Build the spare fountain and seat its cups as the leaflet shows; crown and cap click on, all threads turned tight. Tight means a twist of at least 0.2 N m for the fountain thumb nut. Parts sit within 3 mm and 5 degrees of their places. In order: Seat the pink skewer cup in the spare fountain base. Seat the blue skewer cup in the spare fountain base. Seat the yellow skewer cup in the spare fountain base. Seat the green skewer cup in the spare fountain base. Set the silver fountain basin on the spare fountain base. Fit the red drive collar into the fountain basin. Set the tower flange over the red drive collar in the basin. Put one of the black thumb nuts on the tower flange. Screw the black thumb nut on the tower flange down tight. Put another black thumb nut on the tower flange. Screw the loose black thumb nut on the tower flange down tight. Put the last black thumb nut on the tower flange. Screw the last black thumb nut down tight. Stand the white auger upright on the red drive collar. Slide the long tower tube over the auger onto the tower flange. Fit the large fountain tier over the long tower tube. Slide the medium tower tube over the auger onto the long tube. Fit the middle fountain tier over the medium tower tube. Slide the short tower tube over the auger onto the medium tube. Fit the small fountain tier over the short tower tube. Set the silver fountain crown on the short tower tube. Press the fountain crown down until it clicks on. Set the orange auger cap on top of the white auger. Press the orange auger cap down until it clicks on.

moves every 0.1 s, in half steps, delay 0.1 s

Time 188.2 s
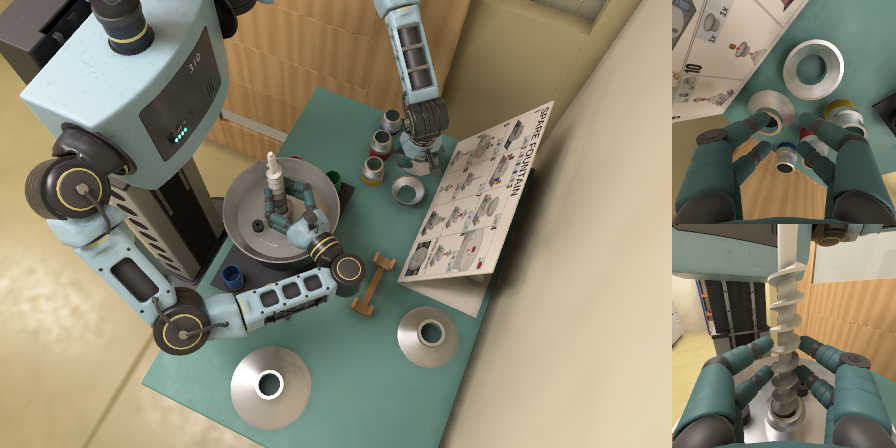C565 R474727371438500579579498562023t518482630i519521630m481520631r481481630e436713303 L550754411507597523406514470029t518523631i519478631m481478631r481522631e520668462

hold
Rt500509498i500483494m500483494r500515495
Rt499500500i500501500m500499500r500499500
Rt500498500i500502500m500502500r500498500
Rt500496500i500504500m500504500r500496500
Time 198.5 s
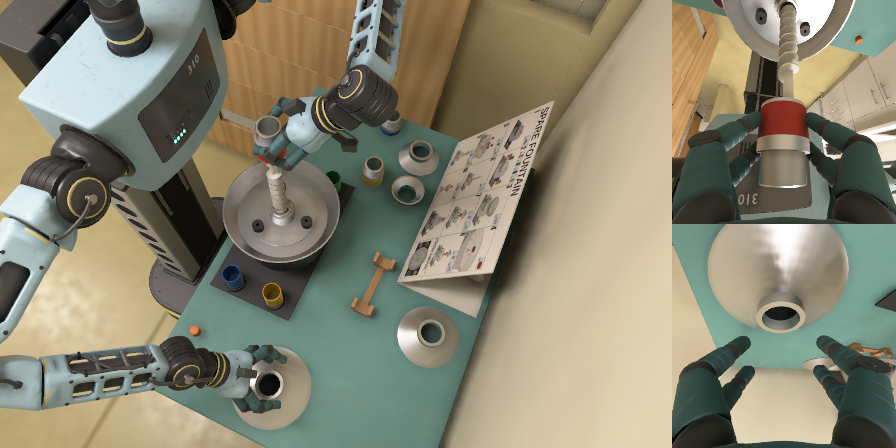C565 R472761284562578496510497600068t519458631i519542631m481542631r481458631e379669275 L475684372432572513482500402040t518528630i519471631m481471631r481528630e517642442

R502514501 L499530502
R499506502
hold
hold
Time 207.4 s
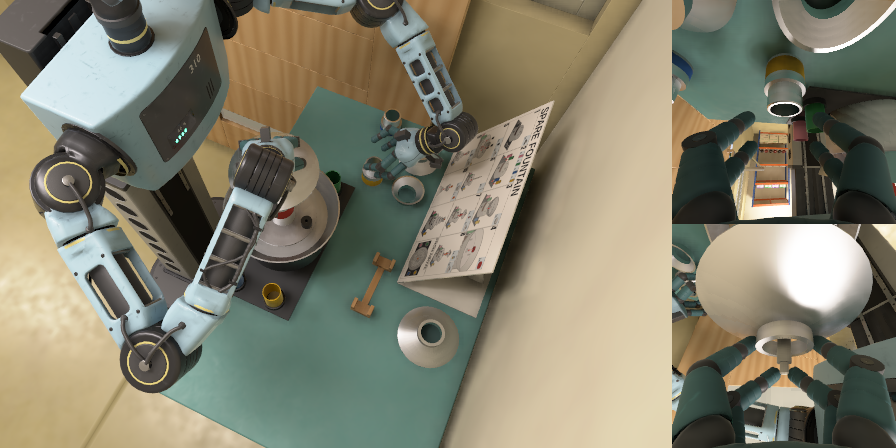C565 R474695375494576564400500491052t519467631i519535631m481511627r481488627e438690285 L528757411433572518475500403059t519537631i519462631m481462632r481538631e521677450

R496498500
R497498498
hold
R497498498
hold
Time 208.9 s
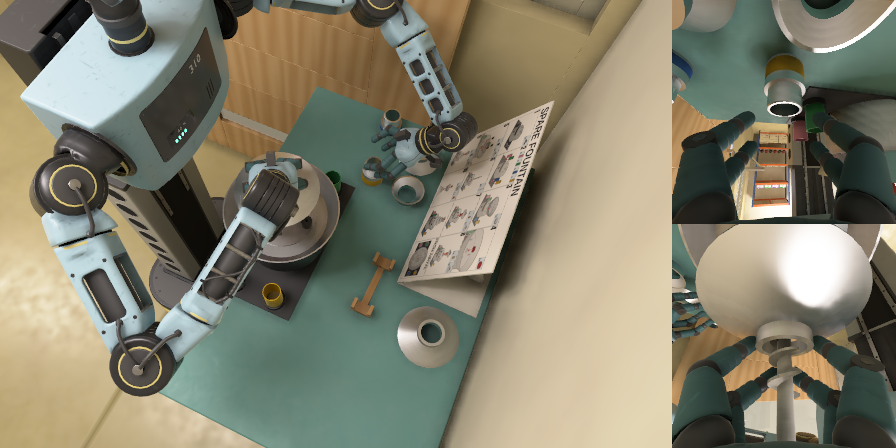C565 R474713374493576564400499491052t519467631i519535631m481511627r481488627e430698285 L528757411433572518475500403059t519537631i519462631m481462632r481538631e521677450

L497498501
hold
R498500499
hold
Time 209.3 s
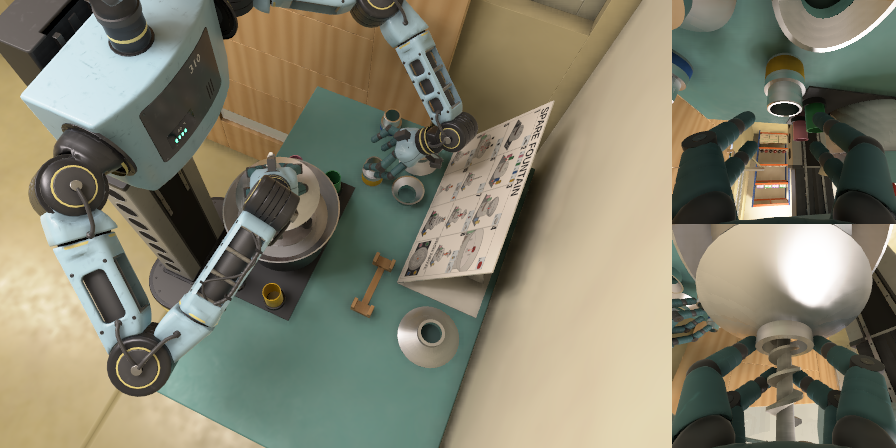C565 R474716374493576564400499491052t519467631i519535631m481511627r481488627e429699285 L528757411433572518475500403059t519537631i519462631m481462632r481538631e521677450

hold
hold
R499504502 L496524500e500516479
R500510500499500497500 L496550500501500503500e494534467
R500518500 L496576500e487548454
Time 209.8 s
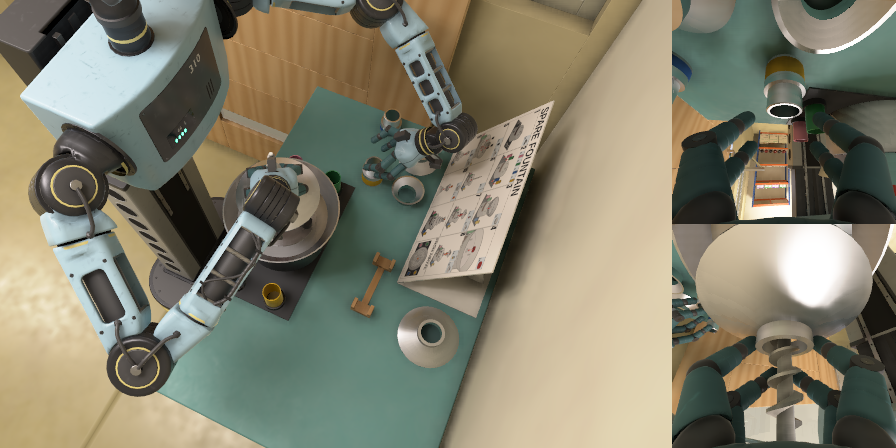C565 R474717374493577564400499491052t519467631i519535631m481511627r481488627e429699285 L528759411433572518474500403059t519537631i519462631m481462632r481538631e521677450

R498522499 L497584501500500500500e484560452
R497524501 L497574501
R497526501 L496556500
R497526501 L497532501
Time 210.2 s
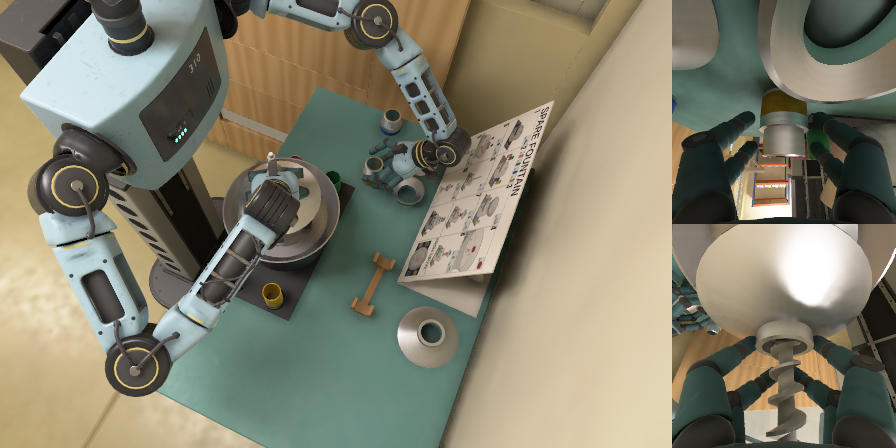C565 R474721374494577564400500491052t519467631i519535631m481511627r481488627e427700285 L528771411432571518475500403059t519537631i519462631m481462632r481538631e518686442

R497526501
R498522499
R498518499 L497500501
hold
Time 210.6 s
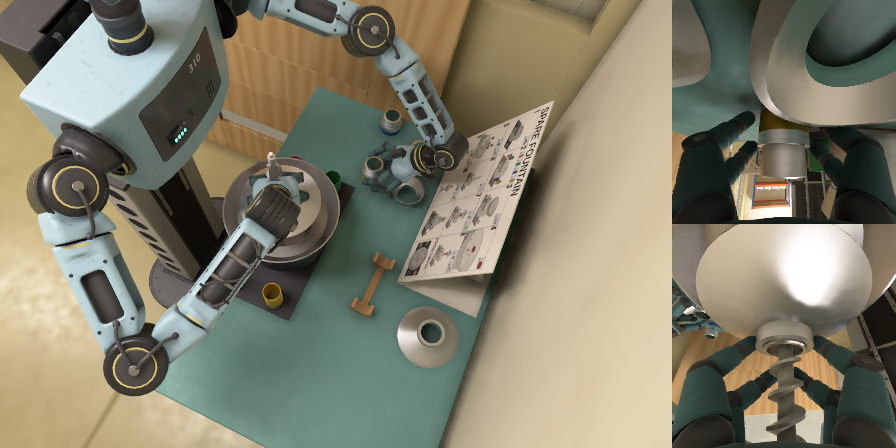C565 R474725374494577564400500491052t519467631i519535631m481511627r481488627e426701285 L528774411433572518475500403059t519537631i519462631m481462632r481538631e517689440

hold
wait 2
R497500501t500508499i501487498 Lt500495500i500505500m500504500r500495501
Rt500499500i500499500 Lr500495501
Rt500498500i500502500m500502500r500498500 Lt500495500m500504500r500495500
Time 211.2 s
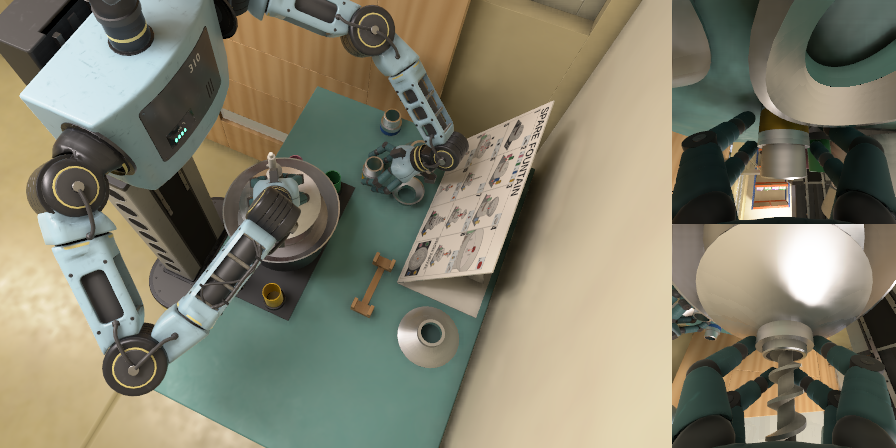C565 R474726374494577564400500491052t519467631i519535631m481511627r481488627e425702285 L528774411433572518475500403058t519537631i519463631m481462632r481537631e517689440

Rt500496500i500504500m500505501r500495501 Lt500495500i500505500m500505500r500495500
Rt500490500i500510500m500518503r500482503 Lt500495500i500505500m500505500r500495500
Rt500487500i500512500m500525504r500475504 Lt500495500i500505500m500505500r500495500
Rt500494500i500507500m500524503r500477503 Lt500499500i500501500m500506500r500495500
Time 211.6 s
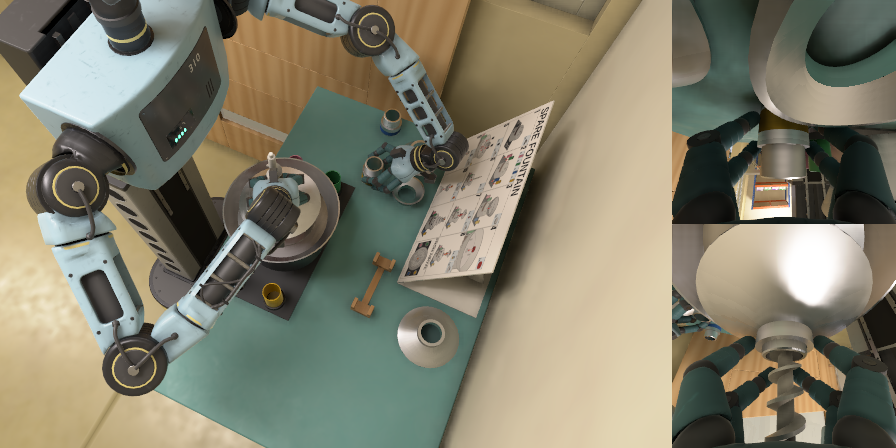C565 R474726374494577564400500491061t519462631i519539631m481516628r481483628e425702285 L528774411433572518475500403046t519530631i519468632m481468632r481531631e517689440

Rt500501500i500499500r500484502 Li500501499m500501499r500499499
Rm500509501r500491501 Lt500491498i500514497m500513497r500487497
Rm500505500 Lt500482495i500527492m500525492r500475492
Rr500497500 Lt500476492i500535487m500534487r500466487
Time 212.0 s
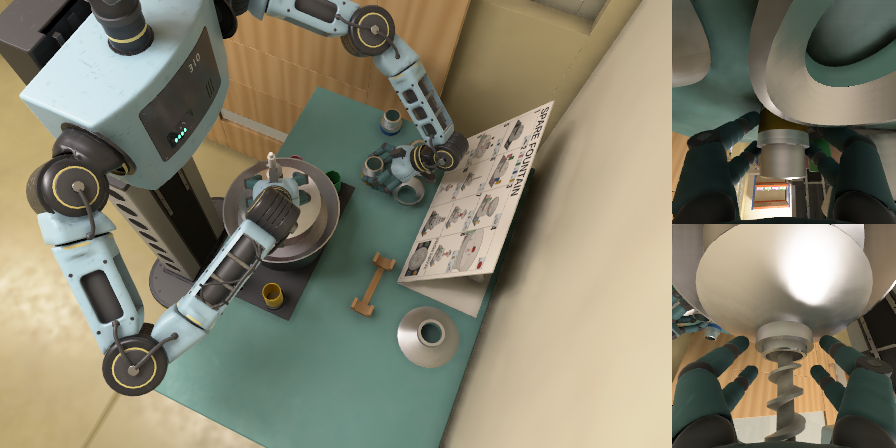C565 R474726374494577564400500491071t519457631i519544631m481539631r481461631e425702285 L528774411433572518475500403044t519529631i519469631m481469631r481529631e517689440

Lr500468487
Lt500479493
hold
hold
R501490478 L498474499
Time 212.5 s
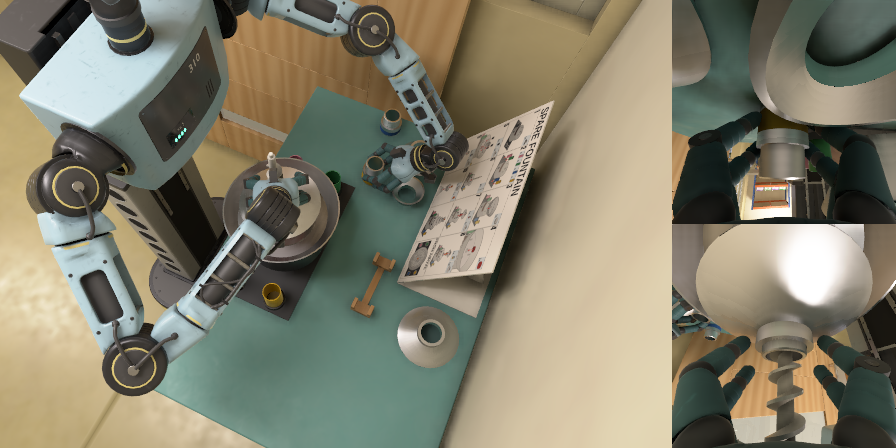C565 R474726374494577564400500491069t519458631i519543631m481542631r481458631e425702285 L528774411433572518475500403041t519527630i519470631m481471631r481527631e517689440

R502478451 L498446492
R507464414 L496414470
R512458390499504502500 L494392446
R534470382496512503500 L491384422500498500500
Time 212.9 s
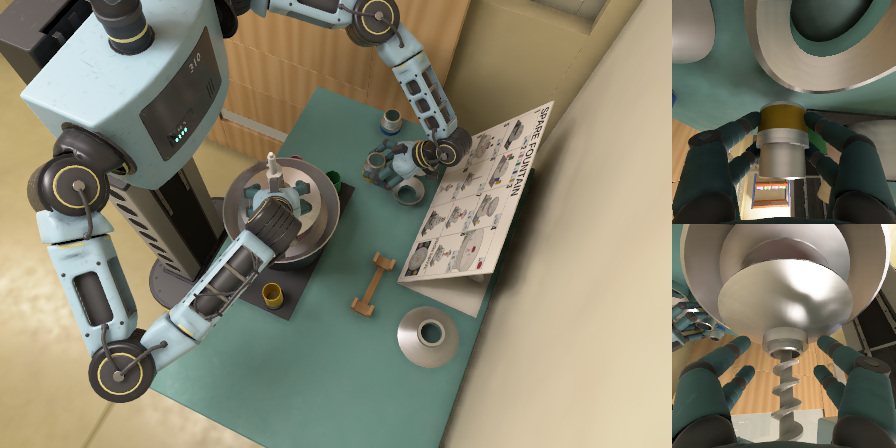C565 R475723365495577564400500491069t519458631i519543631m481542631r481458631e422699283 L528766408433572518474500403041t519527630i519470631m481471631r481527631e519684443

R560488389492524502500 L489384409
R582510406489534503500e503480490 L489388402501496503500
R591524423487542502500 L489392397
R594532436487548502500 L486394398499496502500
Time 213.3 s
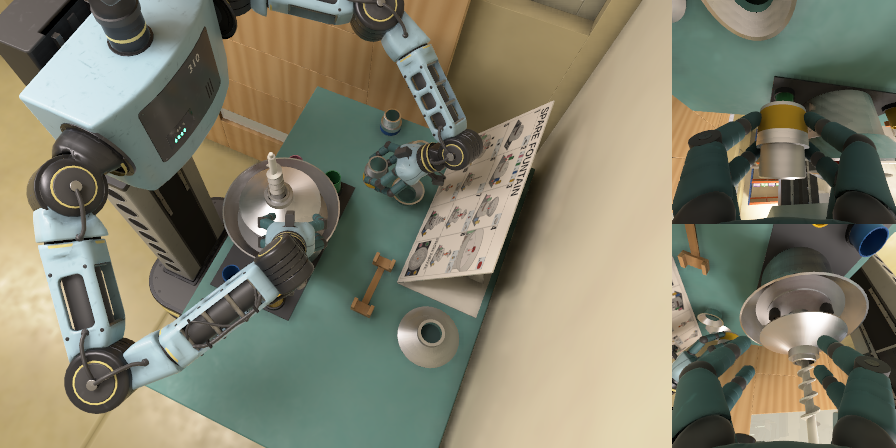C565 R485721347501579561400498504069t519458631i519543631m481542631r481458631e418694279 L526747393433572517476500403040t519527630i519470631m481471631r481527631e521675440

R594536443487550502500 L481392400e490458432
R596540448488552500500 L471388405500496500500
R596542451491552500500 L461386414
R597542454492552498500 L450382426500496500500
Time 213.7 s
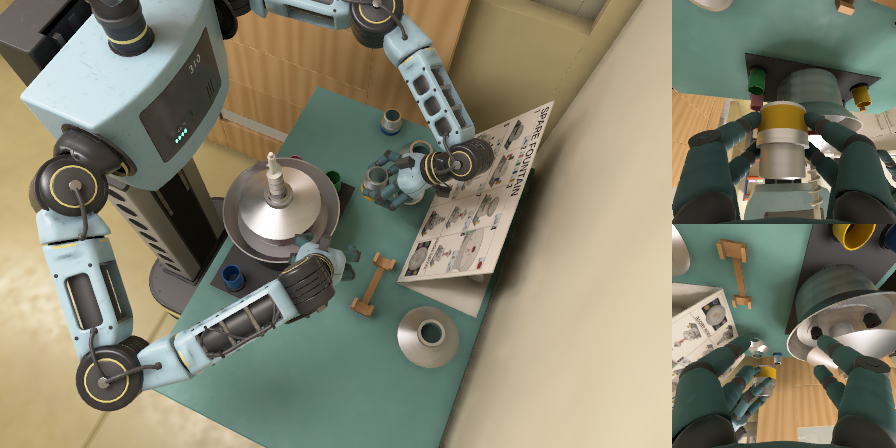C565 R501727337516583554405498531069t519458631i519543631m481542631r481458631e422694279 L523729376433572516477500403040t519527630i519470631m481471631r481527631e519668430

R597544454494552499500 L439380441
R598544456495554497500 L427380459499496502500
R598546456496554495500 L416382474
R597546458497554494500 L406386491499496502500e498436531
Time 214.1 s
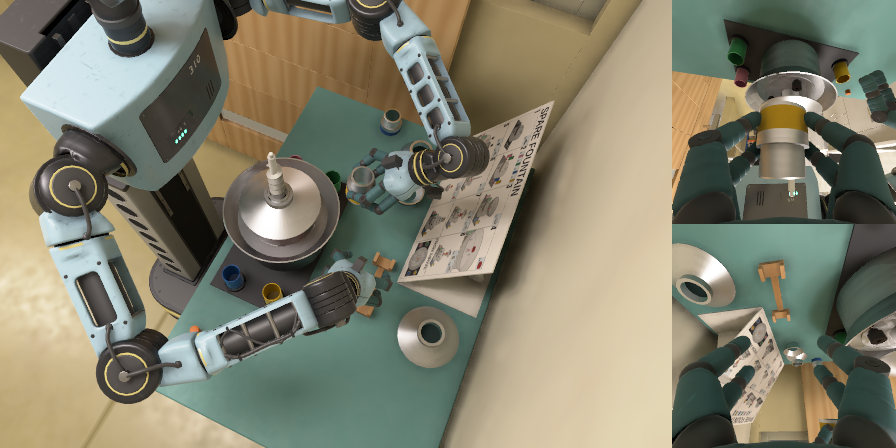C565 R518734329530584545418499557069t519458631i519543631m481542631r481458631e427696282 L514710366433572515479500402040t519527630i519470631m481471631r481527631e518659427

R597548458499552493500 L400388503e497438537
R597550458500552491500 L394394514499496502500e496440544
R596552460502552492500 L391398522e493442542
R596554460503552490500 L387404526501496503500
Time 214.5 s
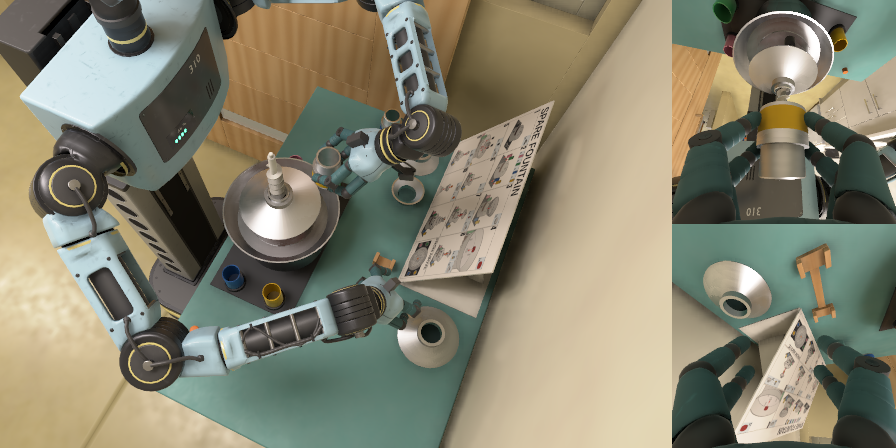C565 R534742321544583534438501578069t519458631i519543631m481542631r481458631e433698287 L497692366433573513481500402040t519527630i519470631m481471631r481527631e518648433

R593558461504552489500 L386416528
R593568461505548487500 L397462525
R589576460504544489500 L415512521
R567576471503534490500 L447548514
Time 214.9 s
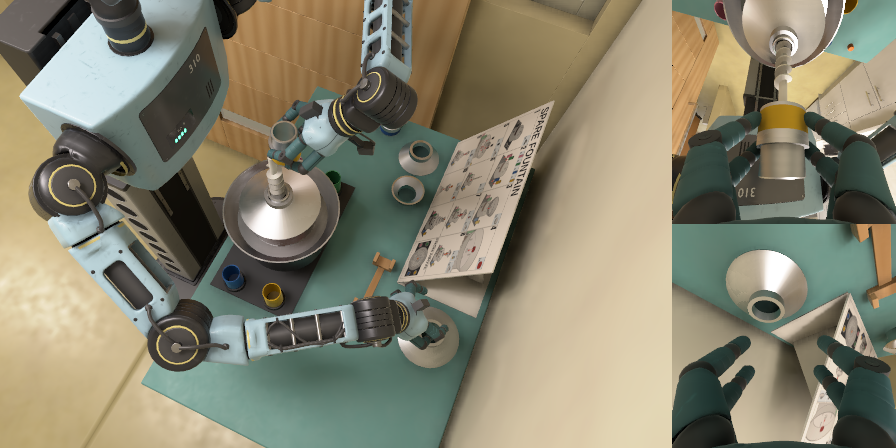C565 R550752314557579523461500592069t519458631i519543631m481542631r481458631e441701295 L480681370432573513482500402040t519527630i519470631m481471631r481527631e516640439

R541566484501522494500 L473558508
R519548495500512496500 L491548504e505516498
R507528499 L495530502
R499514502 L496514503
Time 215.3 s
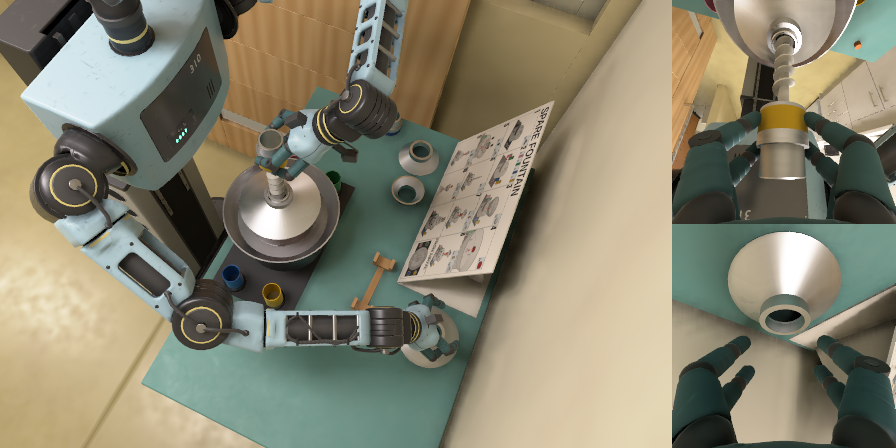C565 R558762311561577517473500596069t519458631i519543631m481542631r481458631e448703304 L475689371432572513482500402040t519527630i519470631m481471631r481527631e517643440

hold
hold
R499500502 L499500502
hold
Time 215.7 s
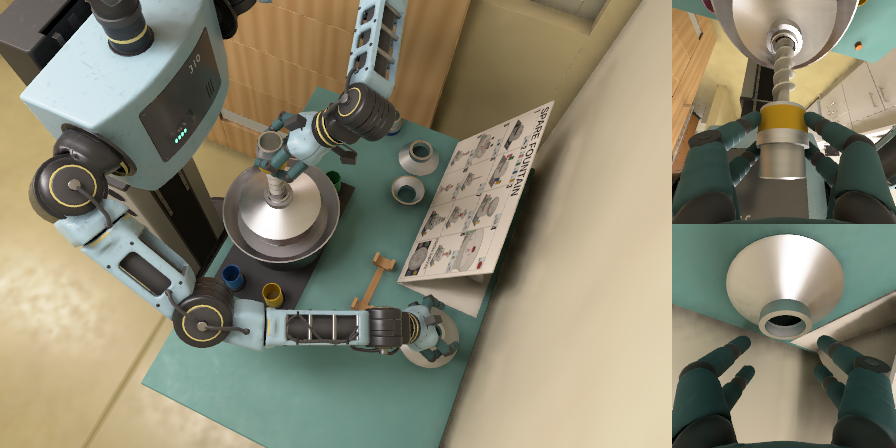C565 R558763311562577517473500596069t519458631i519543631m481542631r481458631e449704305 L475691371432572513482500402040t519527630i519470631m481471631r481527631e517643440

hold
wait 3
L497510501498500495500
L496526500497500489500
L495554502
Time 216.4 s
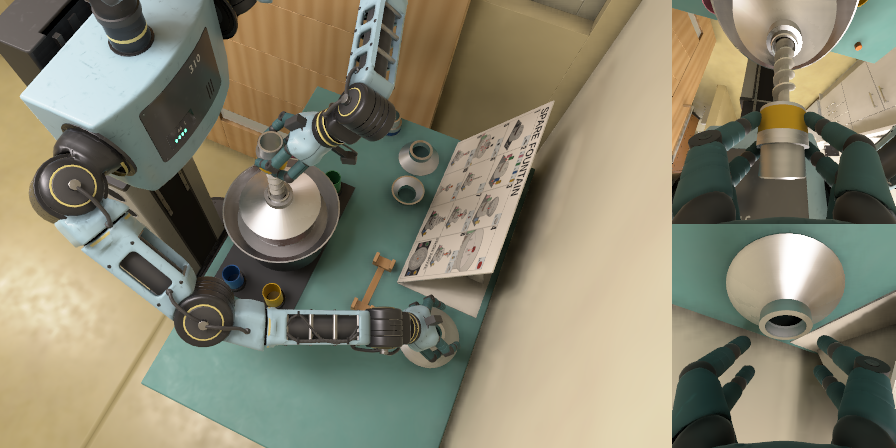C565 R558764311562577517474500596069t519458631i519543631m481542631r481458631e449704305 L475691371432572512482500402040t519527630i519470631m481471631r481527631e517643440

L495580502
L497598501
L499602502
L499586502e507532488
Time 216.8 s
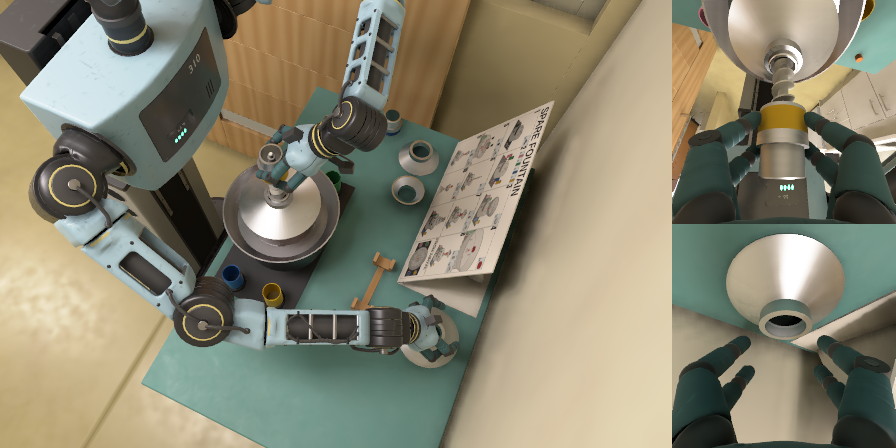C565 R558764311562577517474500596069t519458631i519543631m481542631r481458631e449704305 L474702371435575512482500402040t519527630i519470631m481471631r481527631e518647439

L499564502
L498540503
L499522502
L499510502
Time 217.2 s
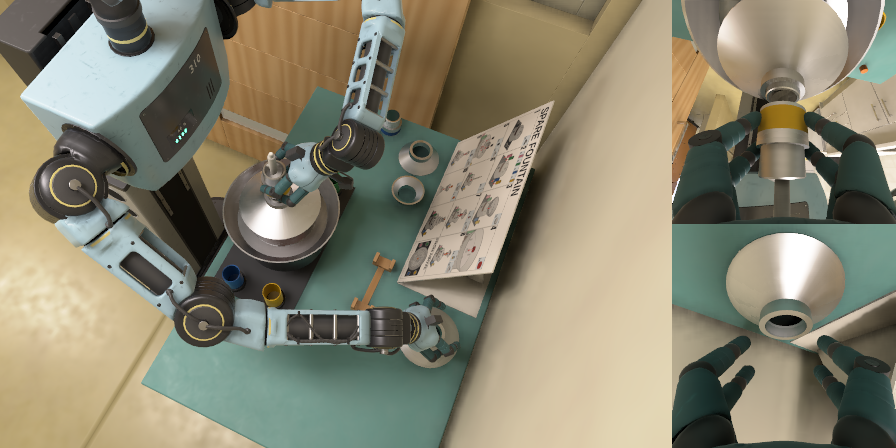C565 R558764311562577517474500596069t519458631i519543631m481542631r481458631e449704305 L475715371435575512482500402040t519527630i519470631m481471631r481527631e519651437

Li501534487m501533488r501469488
L497500501
hold
Li501534487m501533488r501469488
Li501534487m501533488r501469488
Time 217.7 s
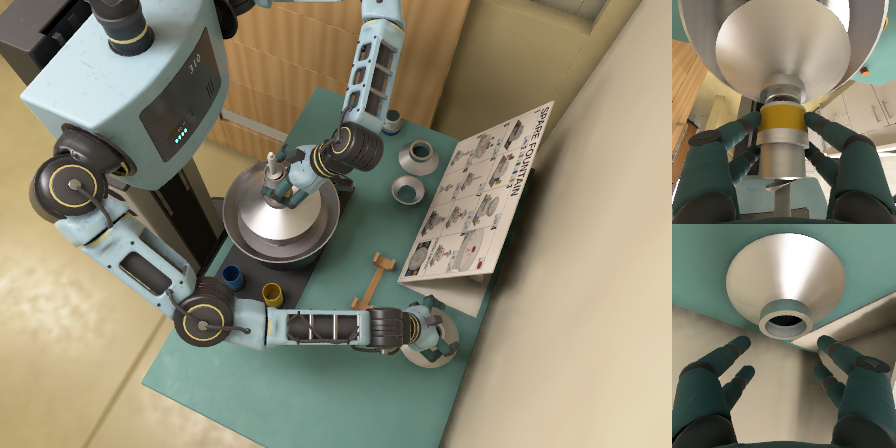C565 R558764311562577517474500596069t519458631i519543631m481542631r481458631e449704305 L475716371435575512482500402040t519527630i519470631m481471631r481527631e520652437

Li501534487m501533488r501469488
Lt499480494i501534487m501533488r501469488
R496506503 L499502502i501534487m501533488r501469488
R495520504 L499508502501500498500i501534487m501533488r501469488
R494528506 L499514502i501534487m501533488r501469488
R494530506 L499520502i501534487m501533488r501469488
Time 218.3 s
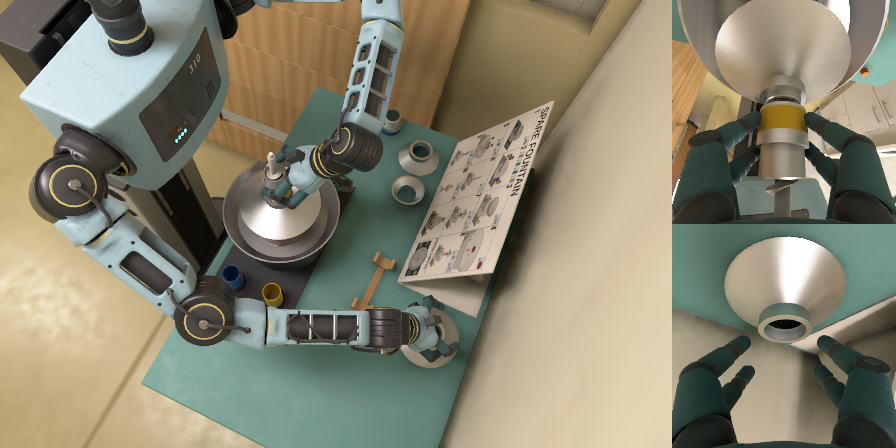C565 R558765311562577517474500596069t519458631i519543631m481542631r481458631e449704305 L475717371435575512482500402041t519527630i519470631m481471631r481527631e520652437

R495522504 L499522502i501534487m501533488r501469488
L499520502i501534487m501533488r501469488
L497514501i501534487m501533488r501469488
R497500501500502500500 Li501534487m501533488r501469488
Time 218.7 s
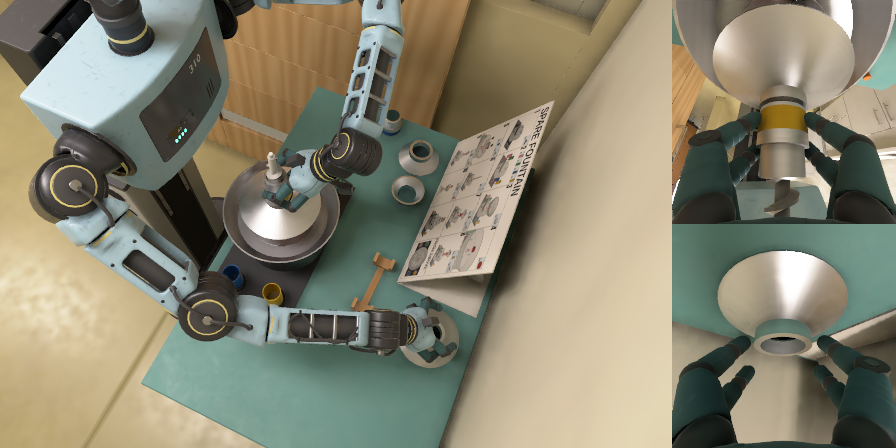C565 R557769311562577517473500596069t519458631i519543631m481542631r481458631e450705307 L475720371435575512482500402041t519527630i519470631m481471631r481527631e520654436

L497502501i501534487m501533488r501469488
Li501534487m501533488r501469488
Li501534487m501533488r501469488
Li501534487m501533488r501469488
Li501534487m501533488r501469488
Li501534487m501533488r501469488
Li501534487m501533488r501469488
Li501534487m501533488r501469488
R496496503 Li501534487m501533488r501469488
Li501534487m501533488r501469488
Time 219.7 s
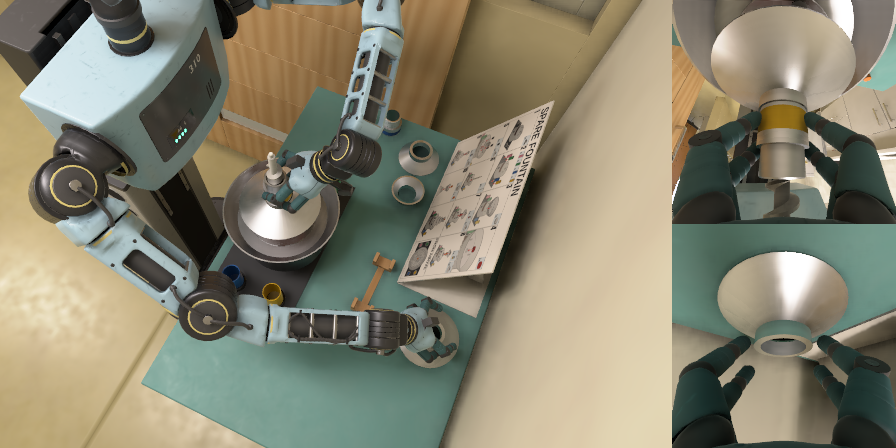C565 R557769311562577516474500597069t519458631i519543631m481542631r481458631e450705308 L475721371436575512482500402041t519527630i519470631m481471631r481527631e520654436

Li501534487m501533488r501469488
Li501534487m501533488r501469488
Li501534487m501533488r501469488
Li501534486m501533487r501469488
hold
Rt500506500i500494500m500494500r500506500 Lt500485496i501527491m501525492r501476492
Rt500512500i500488500m500488500r500512500 Lt500495499i500509498m500509498r500492498
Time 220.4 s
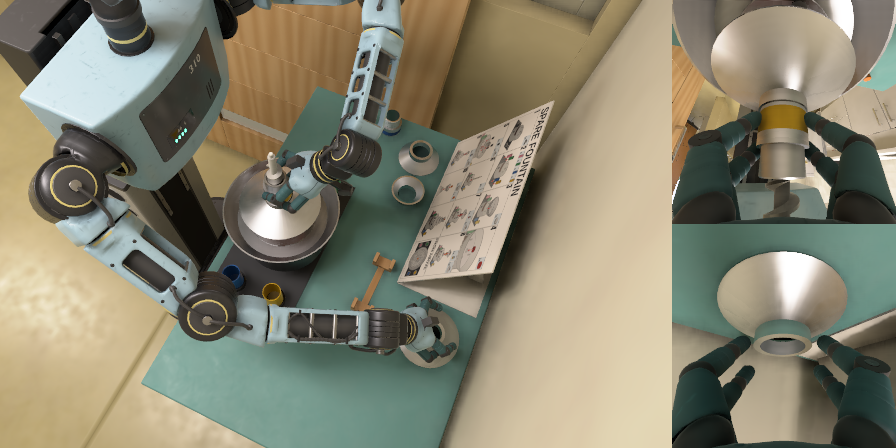C565 R557769311562577516474500597069t519458631i519542631m481542631r481458631e449705307 L475721371436575512482500402040t519527630i519470631m481471631r481527631e520654436

Rt500512500m500488500r500512500 Lt500501500i500499500m500499500r500501500
Ri500488500m500488500r500512500 Lt500503500i500497500m500497500r500503500
Rt500502499i500496499m500497499r500503499 Lt500504500i500495500m500495500r500504500
Rt500507498i500487497m500492498r500508498 Lt500510500i500491500m500491500r500510500
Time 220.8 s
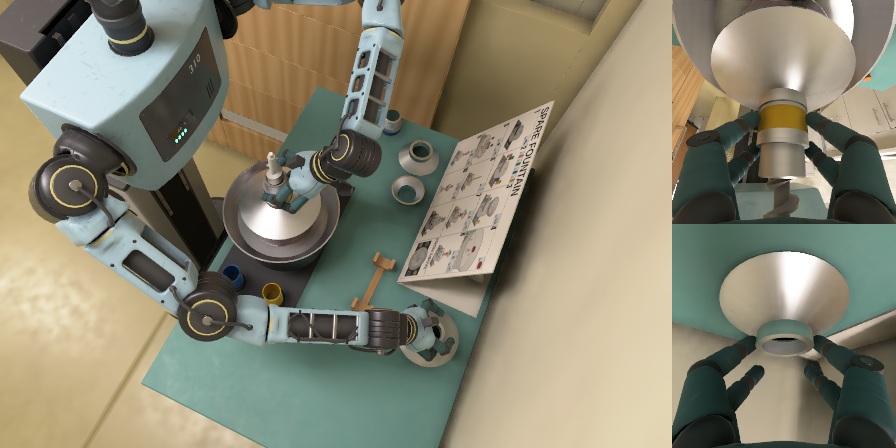C565 R557769311562577516474500597054t519466631i519535632m481529631r481471631e449705307 L475721371436575512482500402046t519530631i519468631m481468631r481530631e520654436

Rt500512497i500480495m500487496r500513496
Rt500513498i500479496m500486497r500514497 Lt500505500i500496500m500496500r500506500
Rt500517498i500476495m500486497r500514497 Li500499500
Rt500516497m500492498r500508498 Li500501500
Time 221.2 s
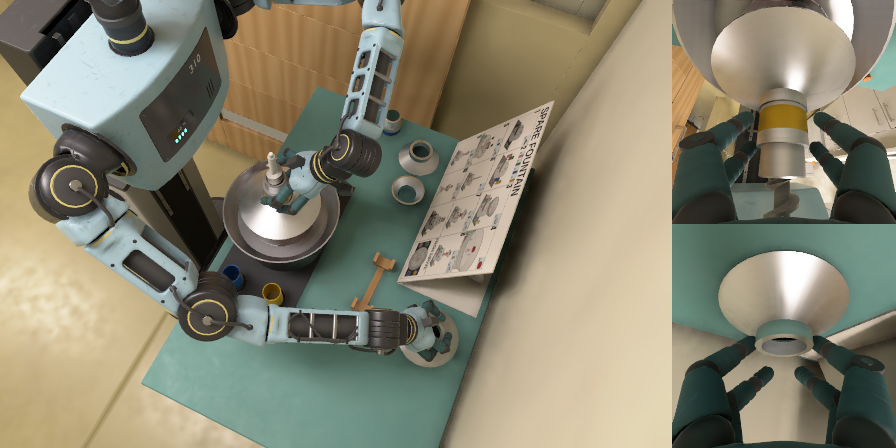C565 R557769311562577517474500597052t519466630i519534631m481518628r481482628e449705307 L475721371436575512482500402061t519538631i519461631m481461631r481538631e520654436

hold
hold
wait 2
R492472502 L519490499
R484446505 L542480494
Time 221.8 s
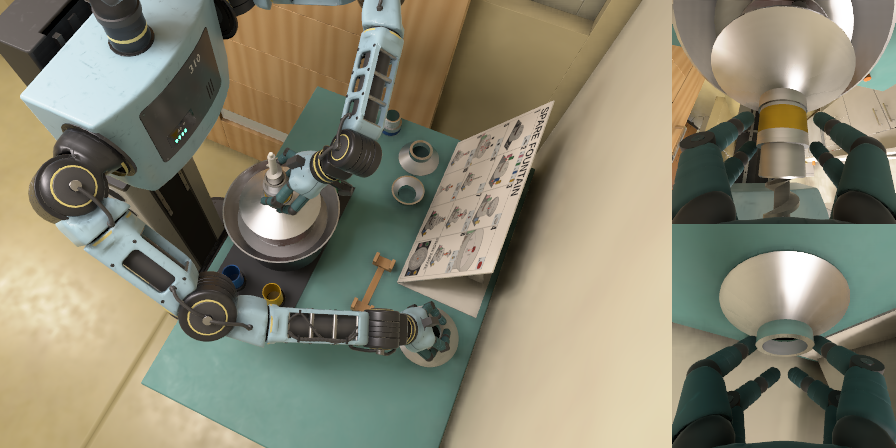C565 R557769311562577517474500597052t519467631i519535631m481512626r481488627e449705307 L475721371436575512482500402060t519538631i519461631m481461631r481538631e520654436

R459418507e450492433 L576468488
R433402513 L598460484
R408396517 L615464491499500493500
R394396521 L621474501499500486500
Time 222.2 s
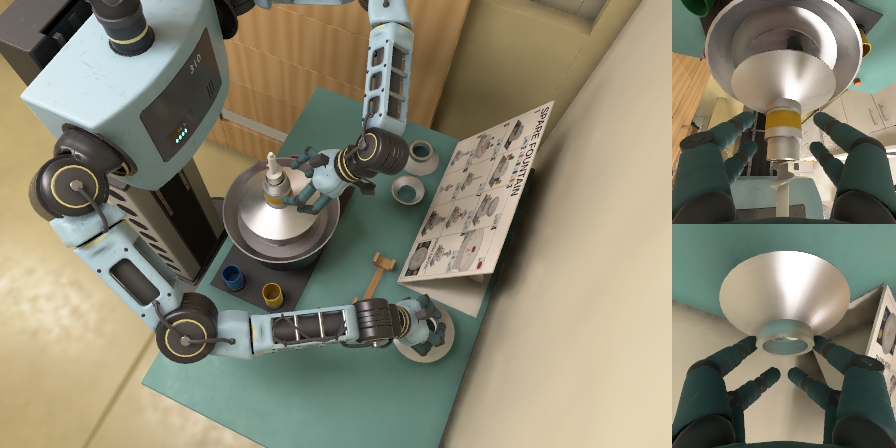C565 R551756312562577516475501597052t519467631i519535631m481512626r481488627e442704298 L488716369435575512482500402060t519538631i519461631m481461631r481538631e520654436

R387400521 L625492515497500477500e498486503
R384404522 L626506525495500472500
R384406522 L626518534494500467500
R383410524 L625524538495500465500
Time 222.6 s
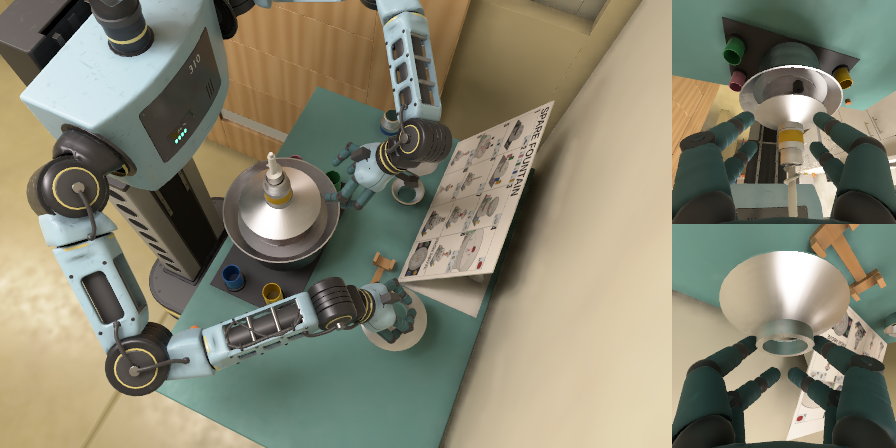C565 R533740315563576516475501597052t519467631i519535631m481512626r481488627e427701286 L508715370444583510483500401060t519538631i519461631m481461631r481538631e520652437

R384410522 L622528541495500465500
R387416521 L615530540495500468500
R407432519 L595526535496500475500
R430450514 L570520526498500483500
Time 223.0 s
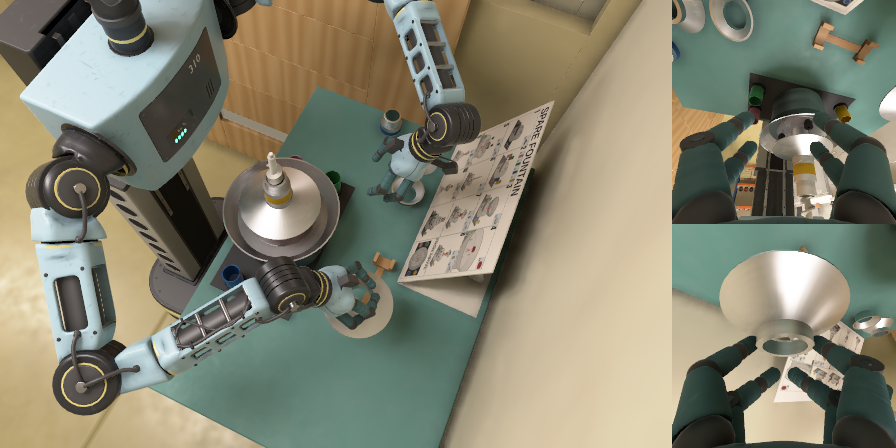C565 R515726319563576516475501597052t519467631i519535631m481512626r481488627e413695278 L528719376460591507483500401060t519538631i519461631m481461631r481538631e520652441

R459470511 L541512516
L520506509
R492494502
L501500503499502497500
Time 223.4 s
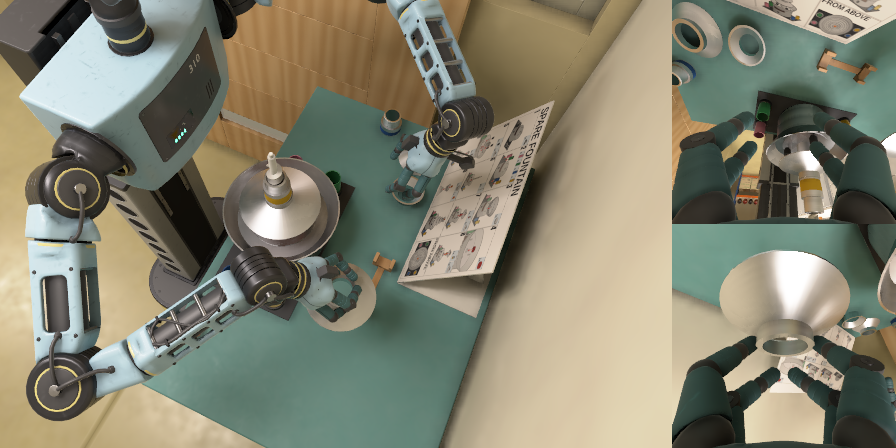C565 R508721320562577516474500597052t519467631i519535631m481512626r481488627e407691276 L536721379465593506483500401060t519538631i519461631m481461631r481538631e520653442

hold
hold
hold
hold
hold
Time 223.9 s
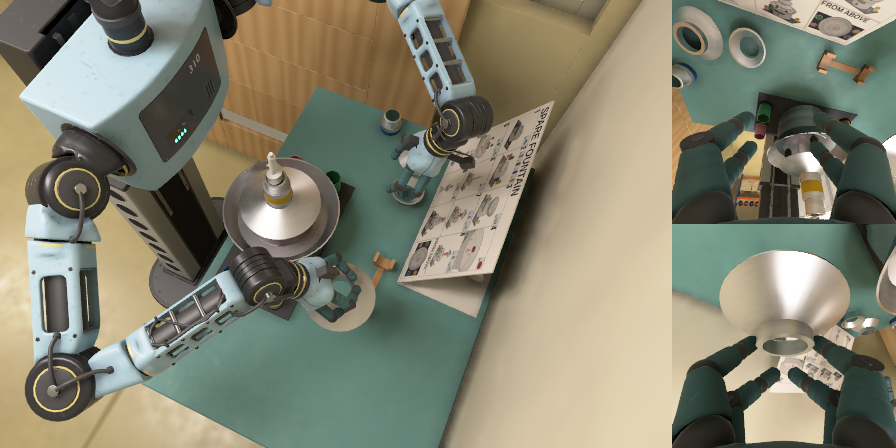C565 R508721320562577516474500597052t519467631i519535631m481512626r481488627e406691276 L536722379466594506482500402060t519538631i519461631m481461631r481538631e520653442

R499500502
L498500503
hold
R499498502
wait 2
R499494502 L499496502
R499484502e503486499 L499484502e498484495
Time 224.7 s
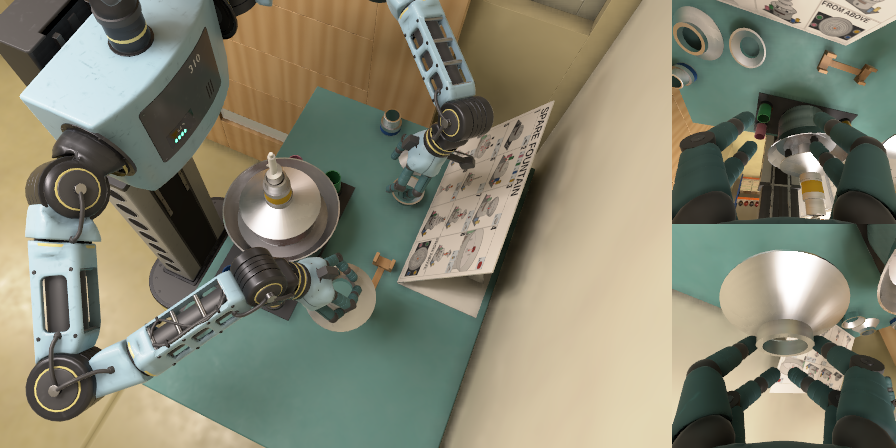C565 R508721320562577516474500597052t519467631i519535631m481512626r481488627e407691276 L536722379466594506482500402060t519538631i519461631m481461631r481538631e520653442

R499468502e503470499 L497468501e498466495
R496452503e502454501 L497452501e498452495
R496438503e503444499 L496438503e499444497
R496432503e503442499 L498432503e499442497
